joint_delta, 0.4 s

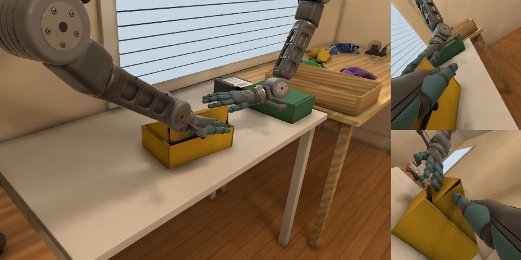R joints -13 53 -75 84 31 47 -28, 107 -164 797, 41 45 -79, 28 77 58, 29, tips 57 103 74, 25 141 100, 4 153 102, -17 144 98. L joints -11 47 -80 104 -13 -7 10, 22 42 801, 2 -22 -98, -11 97 -22, 29, tips 55 -104 74, 27 -143 97, 4 -153 102, -16 -141 101. Torso joints 637. Base. Camera -450 680 1271, 56 -69 -46, -77 -64 4

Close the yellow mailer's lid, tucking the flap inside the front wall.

R490490490472492513507499t499501500i506503495m500500500r499499500 L459485531474480515497499t500500500i500500500m500500500r489497496 B500500500
